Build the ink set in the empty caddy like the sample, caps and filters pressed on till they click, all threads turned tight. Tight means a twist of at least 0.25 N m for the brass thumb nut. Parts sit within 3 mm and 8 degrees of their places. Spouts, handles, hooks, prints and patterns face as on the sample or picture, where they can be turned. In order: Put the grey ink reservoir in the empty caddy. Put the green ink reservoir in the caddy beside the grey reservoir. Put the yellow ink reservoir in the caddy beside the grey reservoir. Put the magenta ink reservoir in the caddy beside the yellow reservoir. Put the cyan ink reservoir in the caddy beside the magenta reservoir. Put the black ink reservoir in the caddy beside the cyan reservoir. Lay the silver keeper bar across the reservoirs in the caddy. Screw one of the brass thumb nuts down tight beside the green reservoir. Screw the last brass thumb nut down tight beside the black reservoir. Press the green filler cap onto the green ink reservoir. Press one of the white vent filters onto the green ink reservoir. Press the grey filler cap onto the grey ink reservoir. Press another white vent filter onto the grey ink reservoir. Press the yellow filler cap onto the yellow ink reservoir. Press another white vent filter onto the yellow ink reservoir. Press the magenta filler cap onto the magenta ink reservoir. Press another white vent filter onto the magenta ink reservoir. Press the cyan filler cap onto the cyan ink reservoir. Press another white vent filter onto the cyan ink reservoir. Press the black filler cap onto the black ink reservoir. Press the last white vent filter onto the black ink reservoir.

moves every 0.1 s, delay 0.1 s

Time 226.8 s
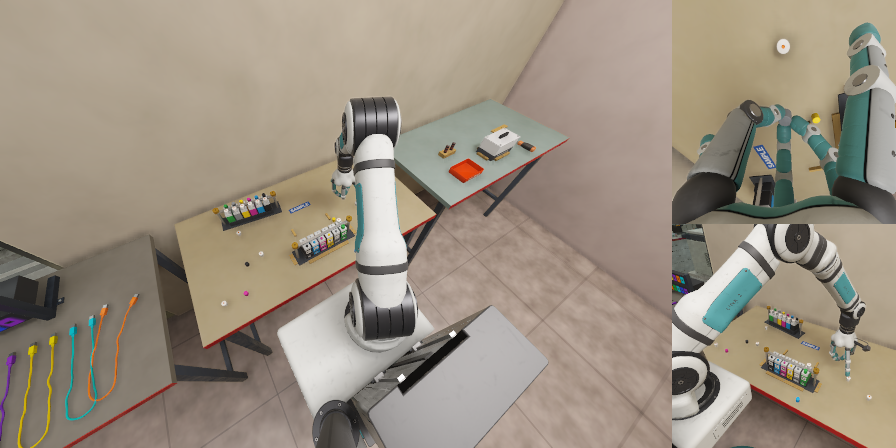C554 R510684430500600501436500423010t500489646i595469643m509512646r492511646l403468642e519554354

R490485445
R490488444
R491491445i498501501r510488491
R492495449
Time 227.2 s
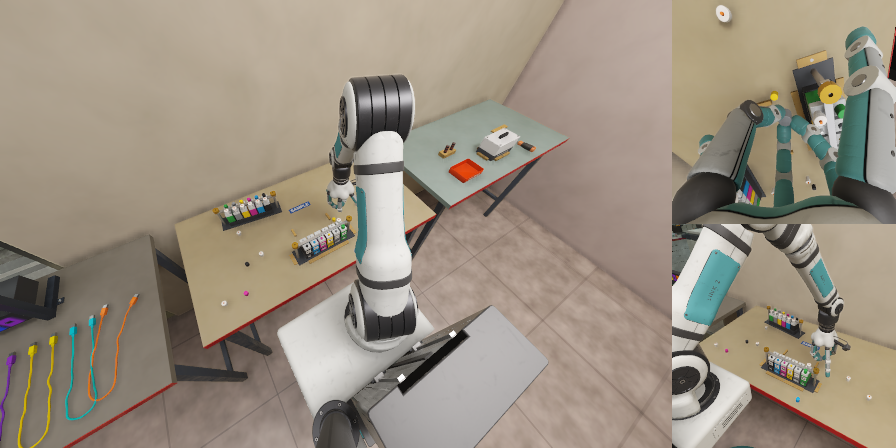C554 R507678406500600501436501423010t500489646i593470644m509512646r492511646l402468641e518540338

R493498454
R494501466
R496503478
R499503488
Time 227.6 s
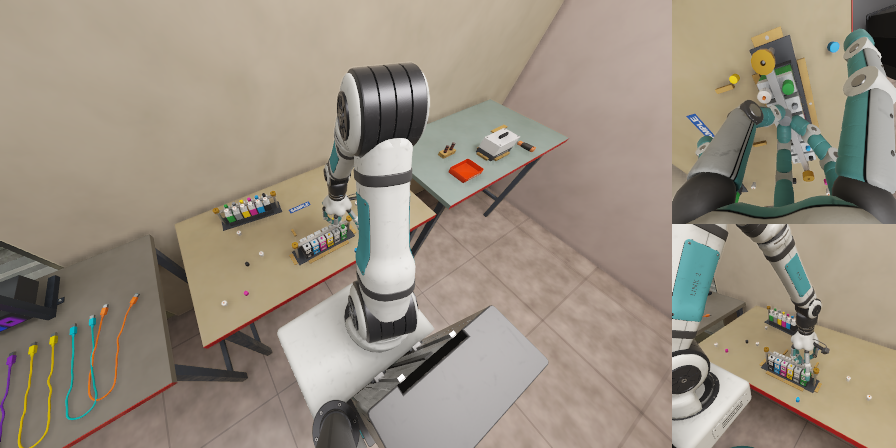C554 R503677387500600501436501423010t500489646i592470644m509512646r492511646l401467640e518533327

R500502494
hold
hold
hold
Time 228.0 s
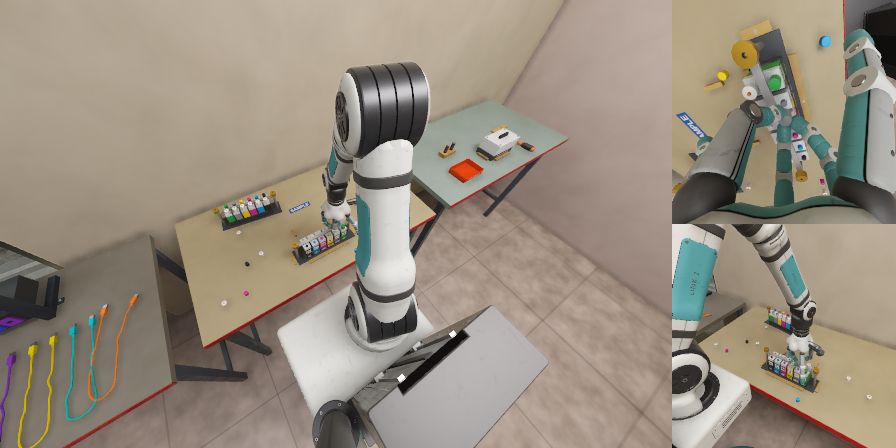C554 R503678384500600500436500423010t500489646i592470644m509512646r492511646l400467640e518533326

R501500499
R501502499
R501504500
R502506501
R502508501
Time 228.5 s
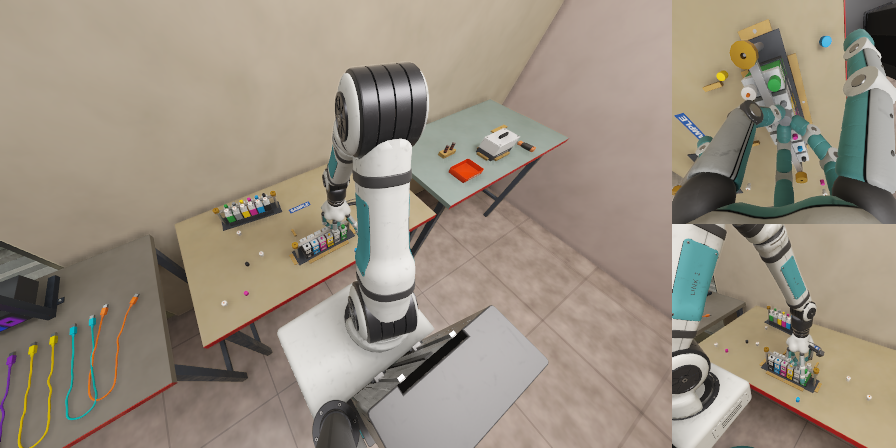C554 R503679384500600500436500423010t500489646i592470644m509512646r492511646l400467640e517534327

R501509501
R501509500
R501508499
R501505500
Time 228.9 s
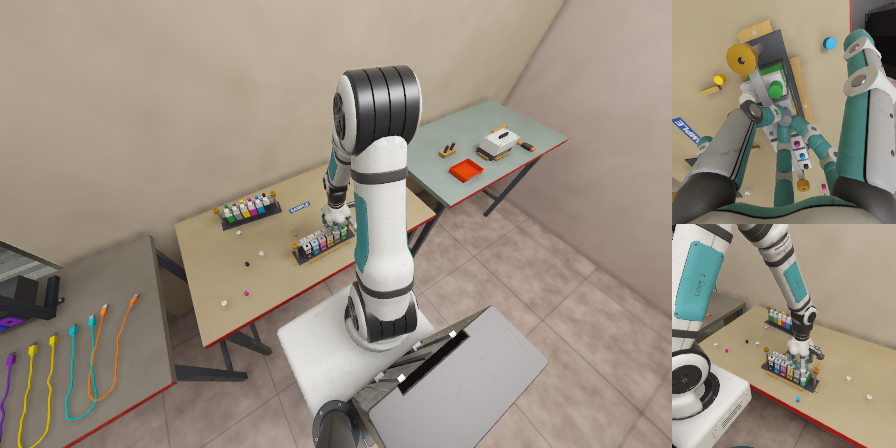C554 R503684385500600500436500423010t500489646i592470644m509512646r492511646l400467640e516536331

R501502500
R501501499
R501500499
Ri499500500m490489492
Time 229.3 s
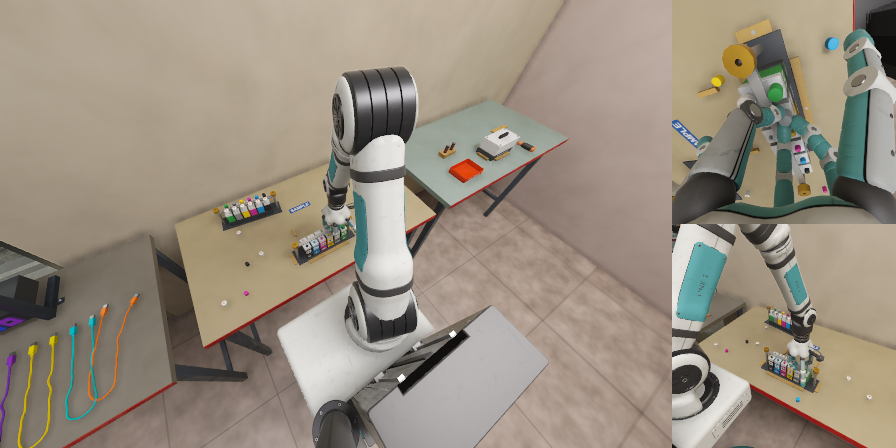C554 R503685385500600500436500423010t500489646i592470644m509512646r492511646l400467640e516536332

hold
Rt500518489i499500500m488487490r511485489
R501501499t500520486i498500500m487485487r513484487
R501504499t500521486m487484487
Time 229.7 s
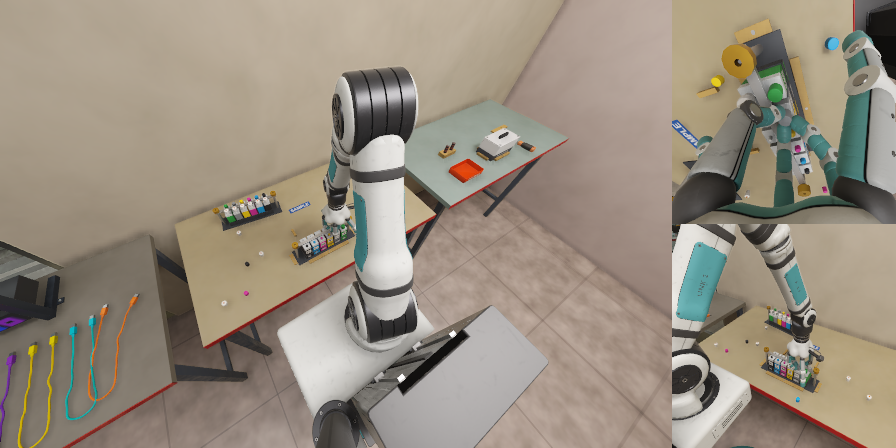C554 R503685385500600500436500423010t500489646i590471645m509512646r492511646l400467640e516536332

R501507499r513483487
R501510499
R501513499t500521485m488484488r512483487
R501515499
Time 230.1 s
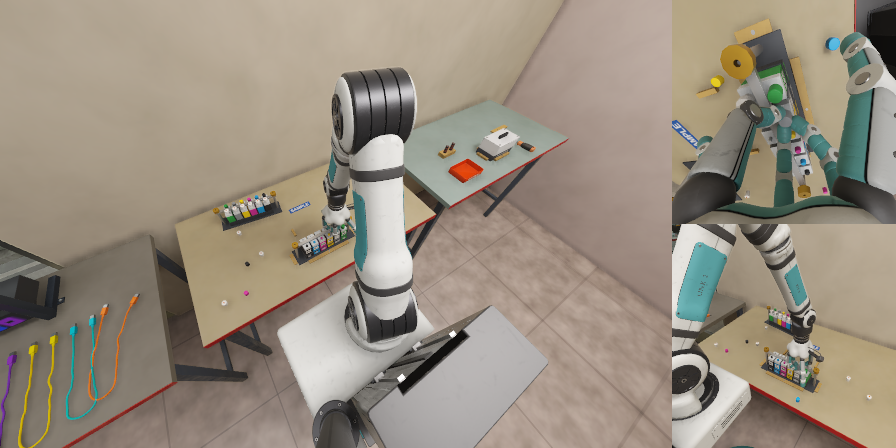C554 R503686385500600500436500423009t500489646i589471645m509511645r493511646l400467640e516537333

R501516500
R501516500
hold
hold
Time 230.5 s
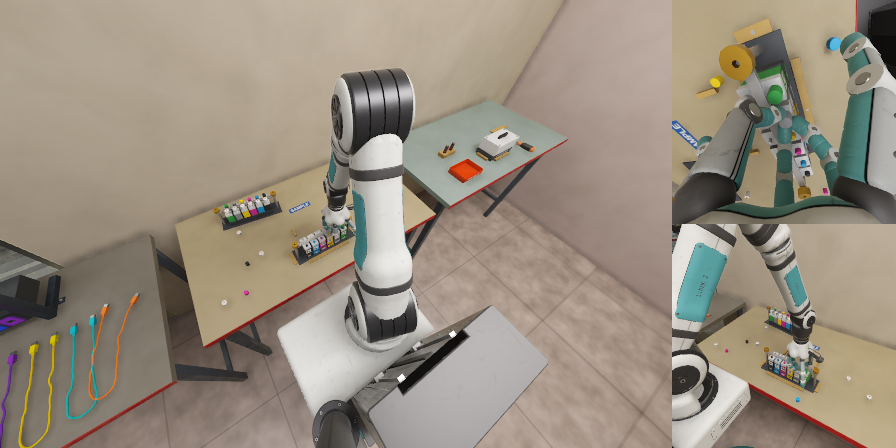C554 R503686386500600501436500423009t500490645i589471645m509511645r493511645l400467640e516537335

R501509499t500511494m494492495r506491495
R501503499t500500501m500499500r500499500
R501499500t500499500m500501500r500501500
R501497500
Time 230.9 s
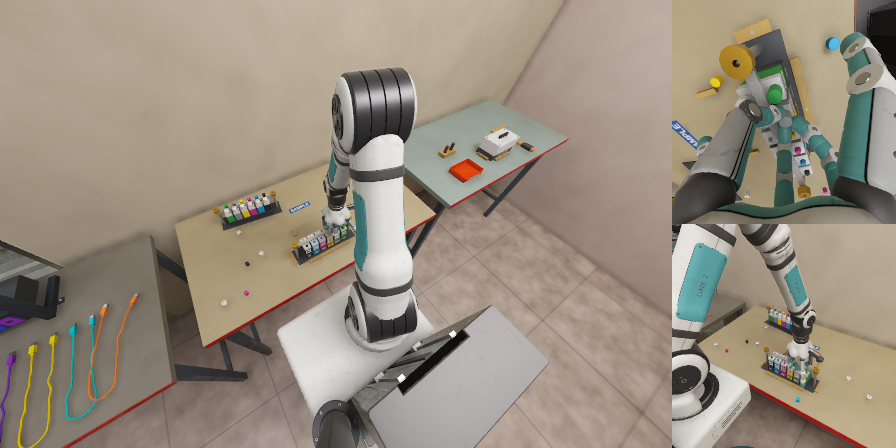C554 R503686385500600500436500423012t500488646i589471645m510512646r492512646l400467640e516537333

R501497500t500500499m500500499r500500499
Rt500499499i502500499m501500499r500500499l499500499
Rt500494499i504499498m503504499r497503499l498499498
Rt500487500i514496493m506508500r494507500l495498496
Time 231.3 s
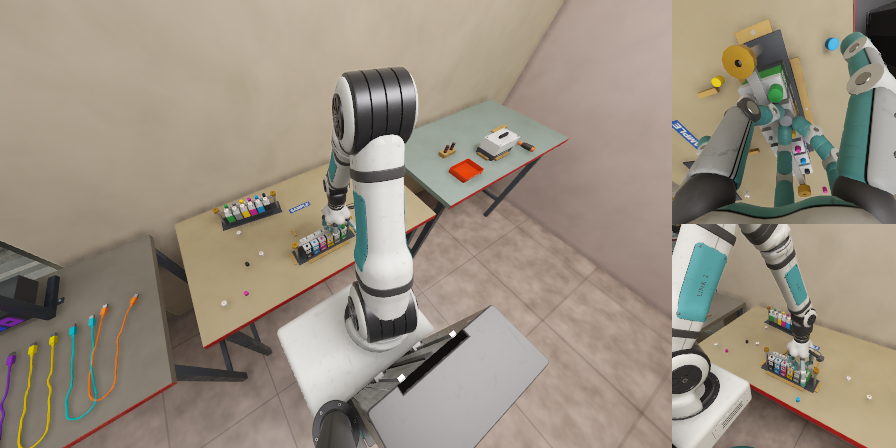C554 R503685385500600500436500423015t500487645i589471644m511514645r491514646l401468641e516536332

R501497499t500484501i514496492m507511501r492510501l488496490
R501495500t500483502i516495490
R502488501500501500500t500484502i511496491m502504501r495505501l491498493
R504482504500502500500t500487503i508497493l495499496
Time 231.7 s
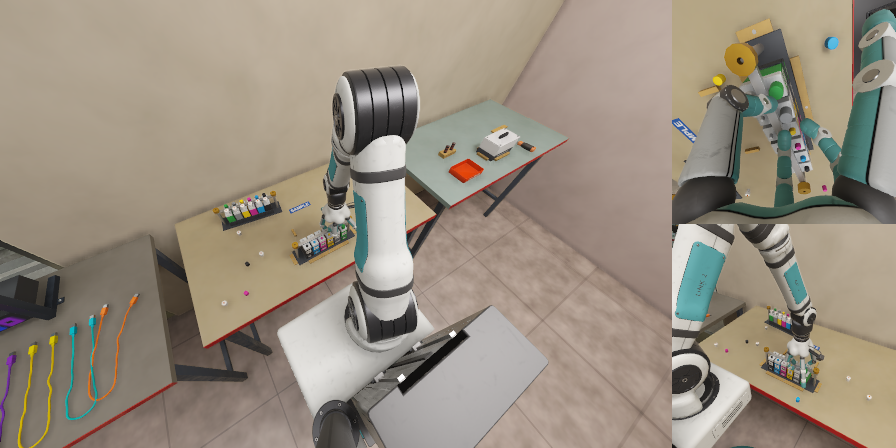C554 R503684385500600500436500423041t500472645i607465635m517524646r484523646l396466636e517536331

R512481520500507501500t500497501l496499497
R519486537500513500500t500505500i502499498l496499497
R524494548500517500500t500507500i502499498
R526502551500518500500l496499496
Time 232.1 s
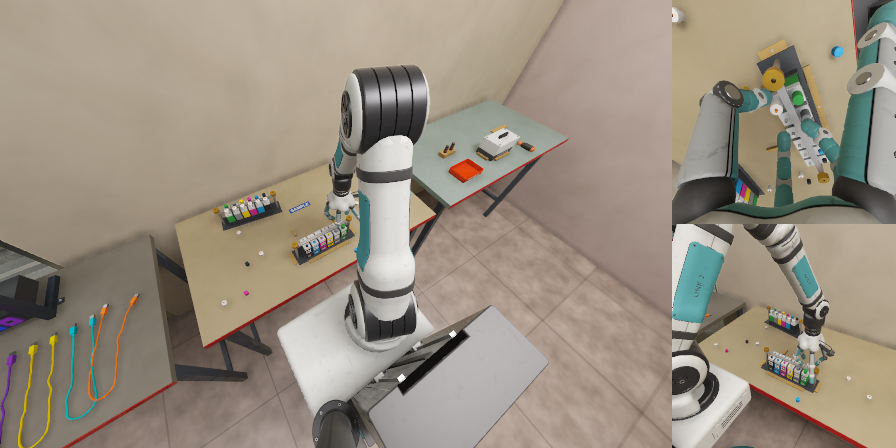C554 R510677399500600500424500435045t500468647i608465634m517524646r483524646l391465633e520537334

R526508552500518500500
R525511551501517500500l496498496
R525515549501517500500
R524520546501516499500
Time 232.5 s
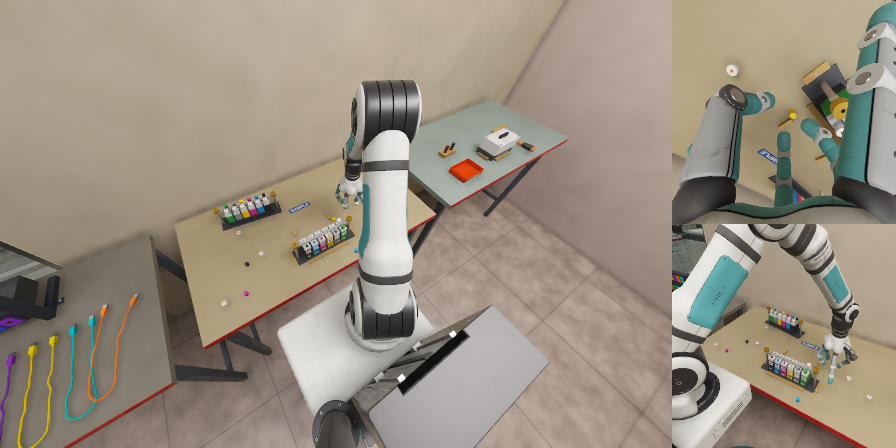C554 R520682421499600500409499458043t500470647i607465634m517524646r482524646l390464632e524548348

R521525541501514499500
R517527534501512500500
R511523521501508500500
R505518510501504500500
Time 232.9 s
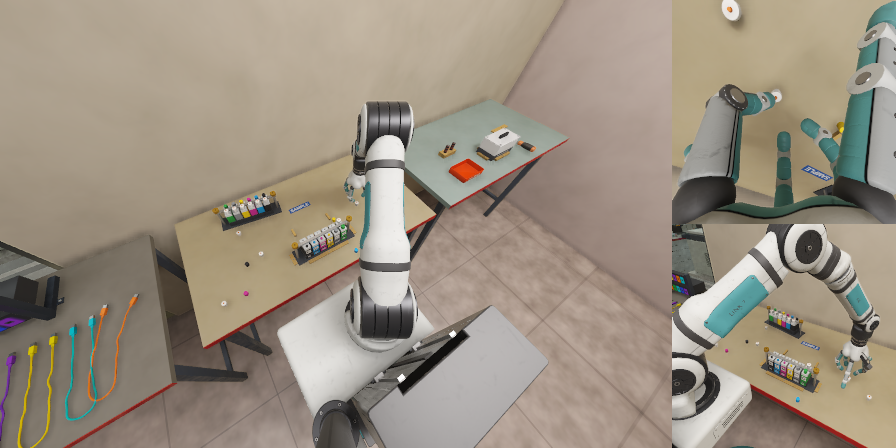C554 R527692435500600500404500473043t500470647i607465634m517524646r482524646l389464631e527559358

R502510503
R501505500
R500501499
hold
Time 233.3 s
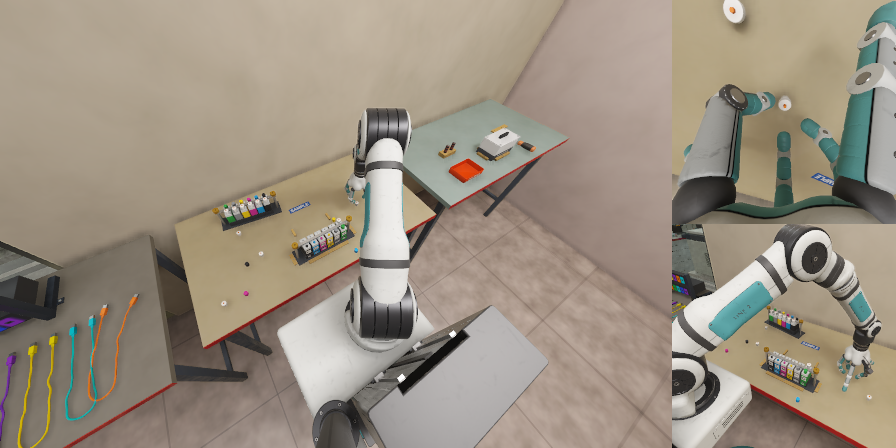C554 R528696437500600500403500475043t500470647i607465634m517524646r482524646l389464631e528564362

hold
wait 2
R500501499t500502500i505499495m499499500r501499500
R500504499t500506500m497496500r503496500
R500508498
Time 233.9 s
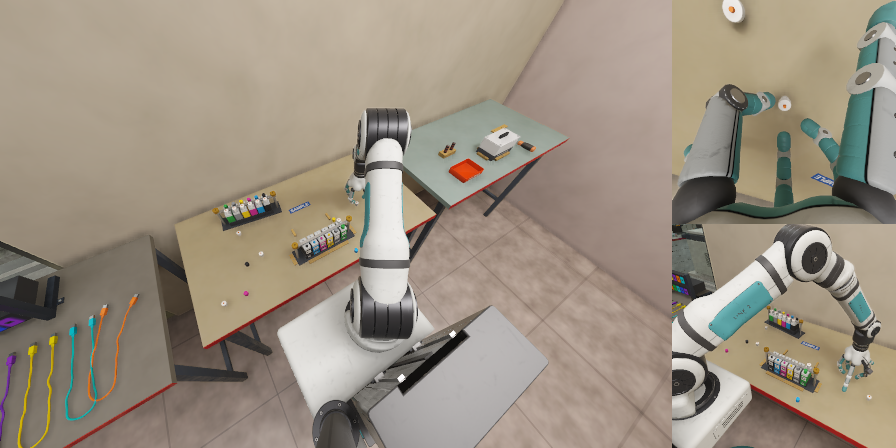C554 R528697437500600500403500475042t500471647i608465634m517524646r483523646l389464631e528565362

R500512498t500506500m497496500r503496500
R500515499t500506500m497496500r503496500
R500514499t500506500m497496500r503496500
R500510499t500506500m497496500r503496500
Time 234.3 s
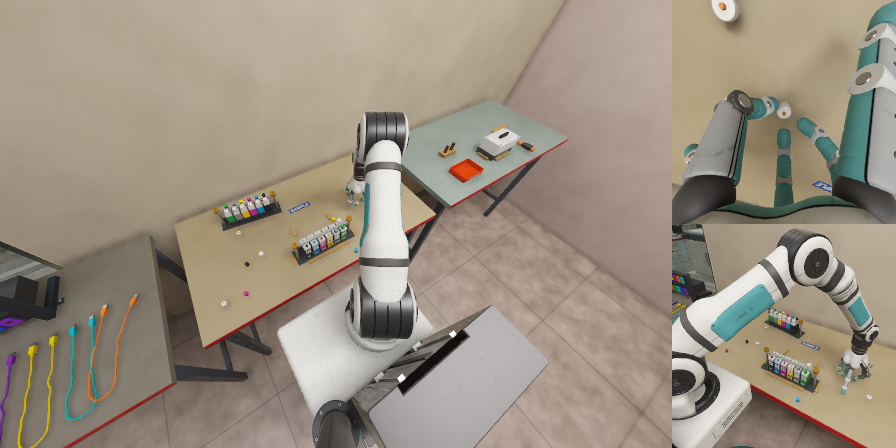C554 R528702437500600500403500475030t500478647i608465634m514519646r486519647l389464631e528568364

R500505499t500506500m497496500r503496500
Rt500506500m497496500r503496500
Rt500506500m497496500r503496500
Rt500506500m497496500r503496500
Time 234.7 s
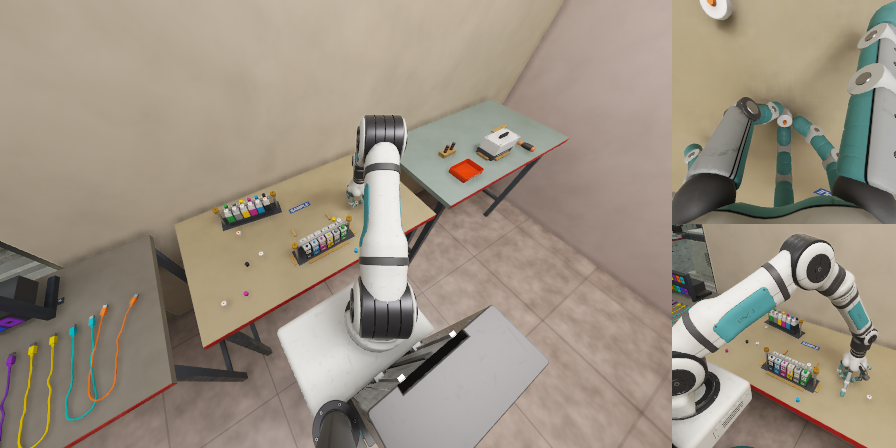C554 R528705437500600500403500475018t500486647i608465634m511515647r489515647l389464631e528570365

Rt500504497m498497498r502497498
Rt500510493i502499498m495492494r506492494l501501501
Rt500516489i499500501m491488491r509488491l504502504
Rt500517489i496501503m491488491r509487491l507502506
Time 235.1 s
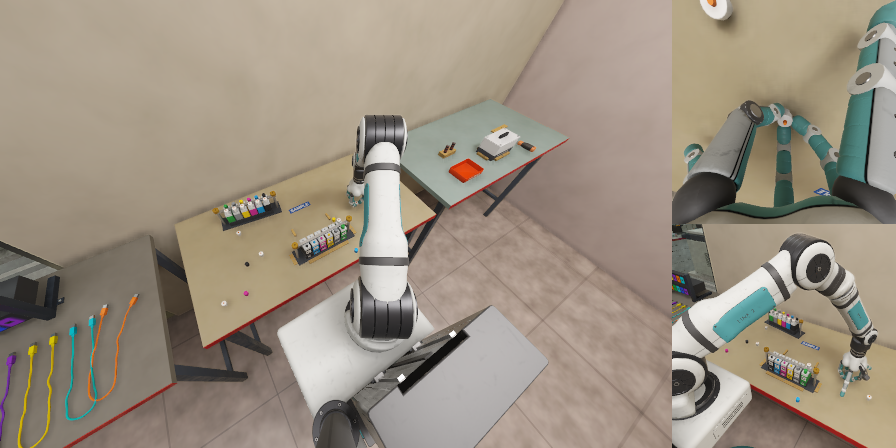C554 R528705437500600500403500475014t500488647i608465634m510513646r490513647l390464632e528570365

R500497499i495502504l507502505
R500494499i495502504l506502505
R499488498i495502504
R498481495l505502504
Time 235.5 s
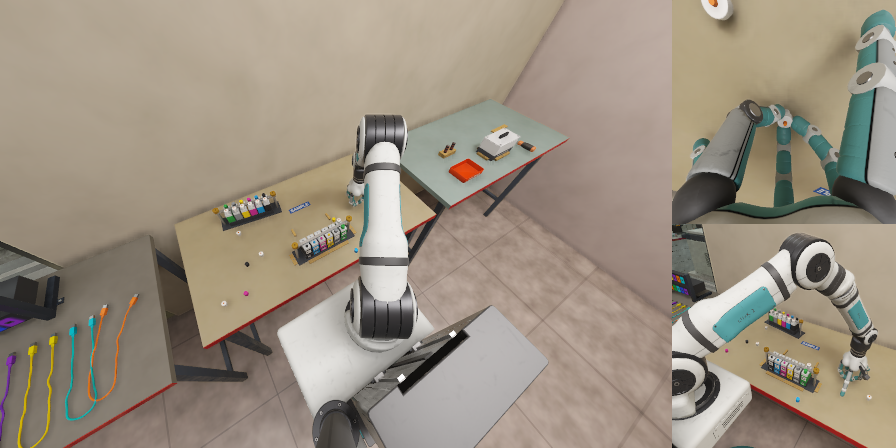C554 R528704437500600500403500475013t500488646i602467638m509513646r490513646l398467638e528568364

R491472486i498501501r510488491l503501502
R484466475
R478466466
R475469460
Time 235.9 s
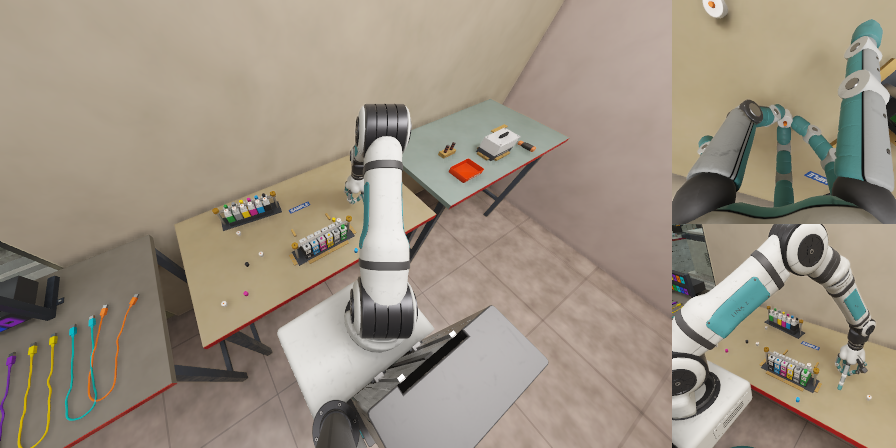C554 R523691430500600501403500475013t500488646i596469642m509513646r491513646l403469642e525555355

R473473458499500500500
R473476458
R472480456
R472483455
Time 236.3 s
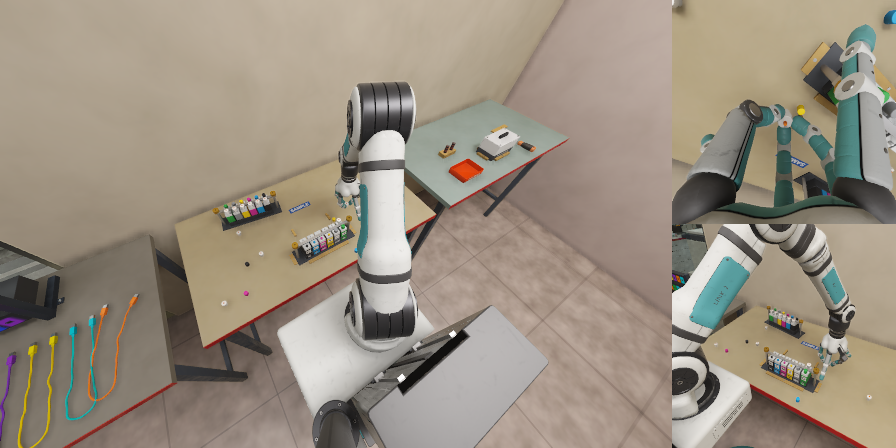C554 R513681414500600501403500475013t500488646i595469643m510513646r491513646l404469643e521545344

R474488458
R477493463
R482499472
R488502482
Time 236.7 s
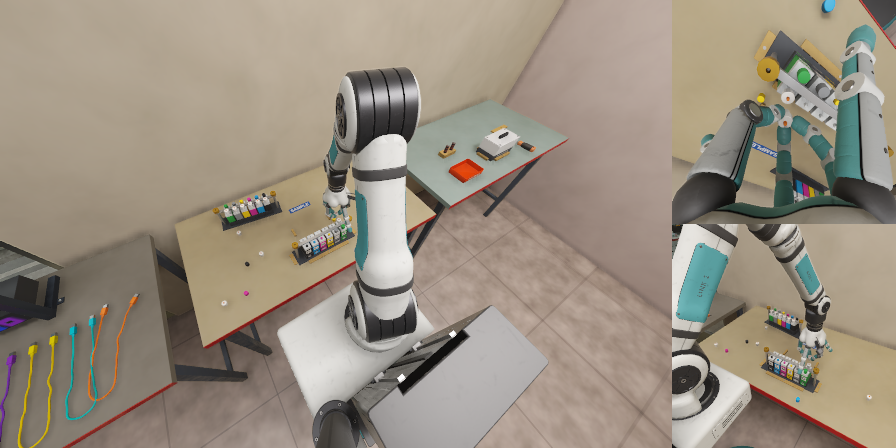C554 R502676396500600500403500475013t500488646i595469643m510513646r491513646l404469643e517536332

R495503490
R498502495
hold
hold
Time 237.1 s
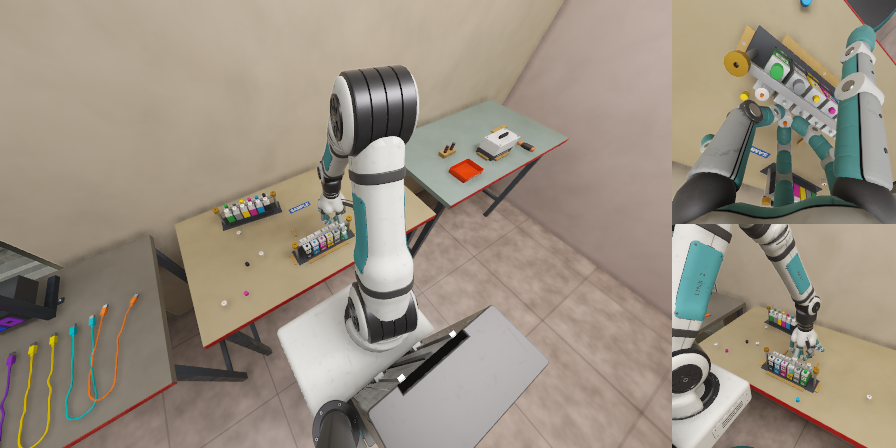C554 R498678391500600500403500475013t500488646i595469643m510513646r491513646l404469643e516535330

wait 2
R501500499
R501501500
R502504500
R503506500500501500500
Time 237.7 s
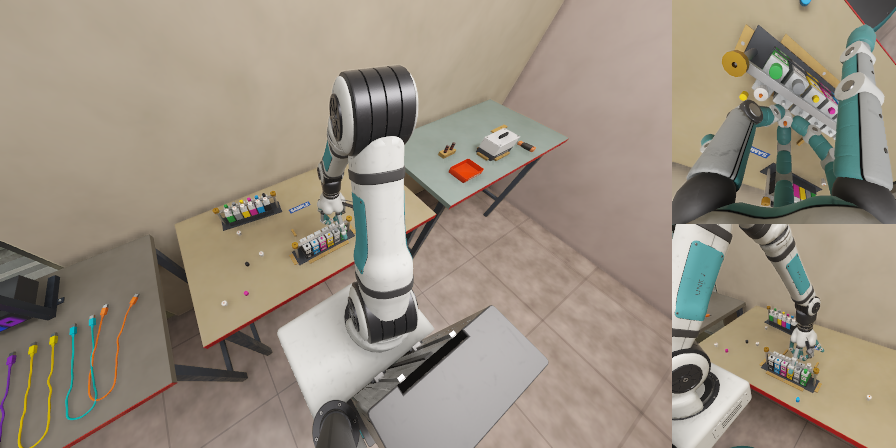C554 R498678391500600500403500475013t500488646i595469643m510513646r491513646l404469643e515535330

R503508499
R502510499
R501509499
R501507500
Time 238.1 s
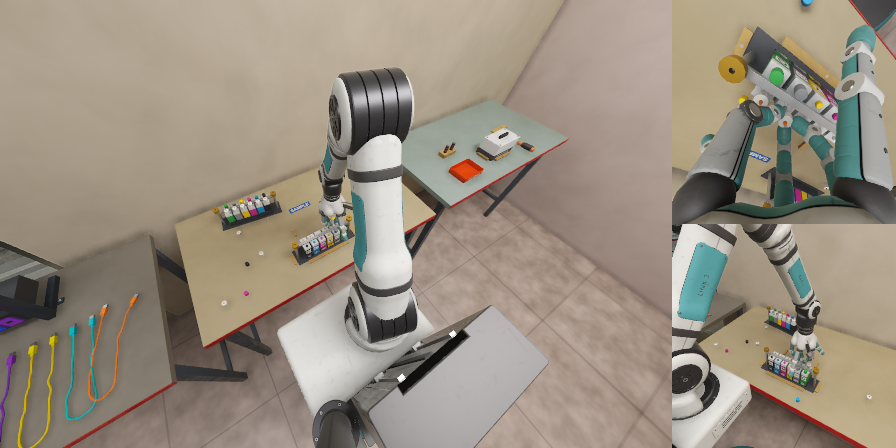C554 R499682391500600500403500476013t500488646i595469643m510513646r491513646l404469643e515537333

R501505499
R501503499
hold
hold
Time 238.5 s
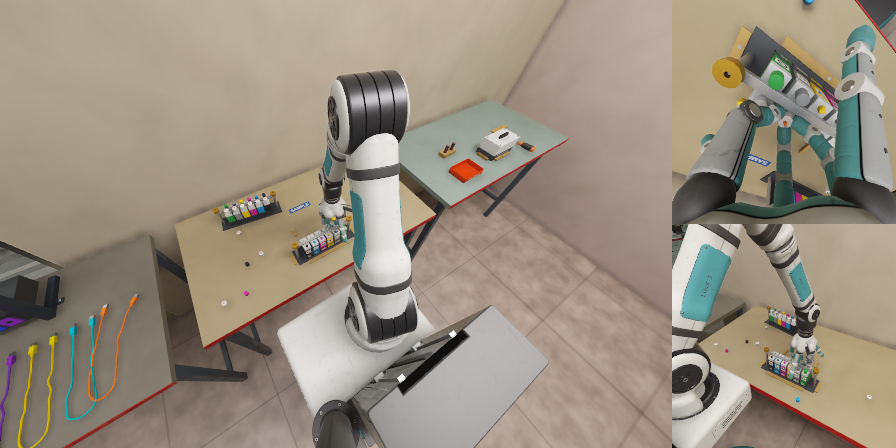C554 R499684391500600500403500476013t500488646i595469643m510513646r491513646l404469643e515538335

R501501499t500518488m489486490r511486490
R501504500t500521486m487485488r512484488
R501507500m487484488
R501511499
R501512499r513484488
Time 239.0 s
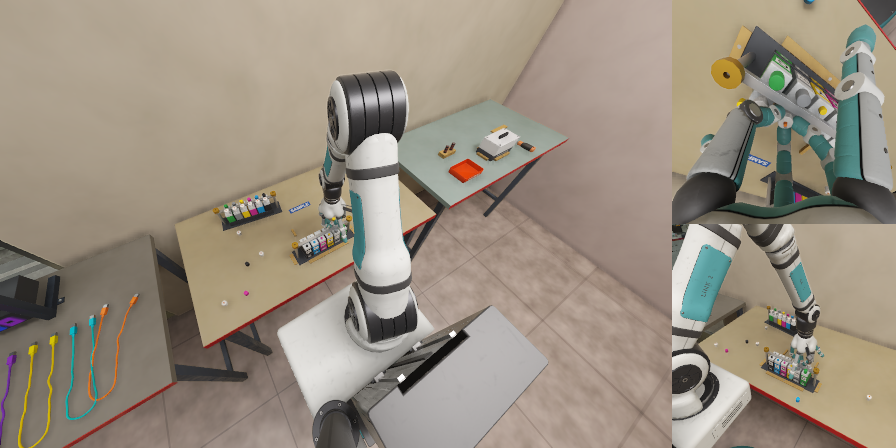C554 R499685392500600500403500476013t500489646i595469643m509513646r491513646l404469643e514539336

R501514499t500522485m489484488r512484488
R501516499
R501516499
hold
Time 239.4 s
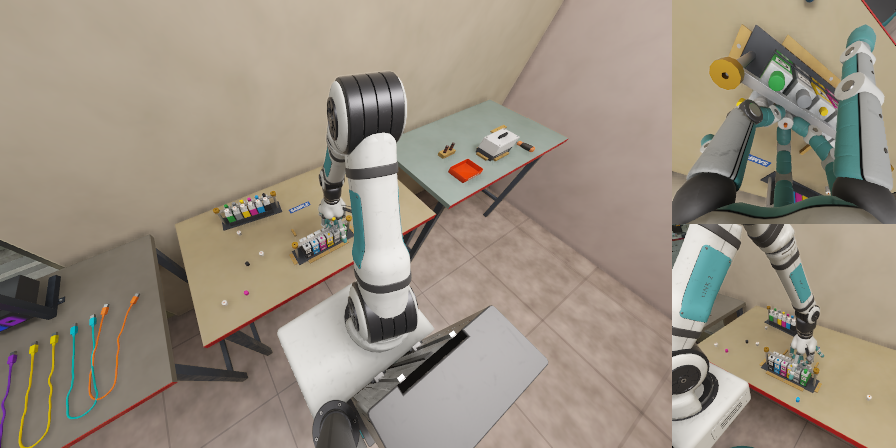C554 R498686393499600501403500476012t500489645i595469643m509513644r491512645l404469643e514539337

R501516498499499499500
hold
hold
R501509498t500511493i502499499m494492496r506492495l498499499
R501503498t500501500i501500500m500500501r500500501l499500500
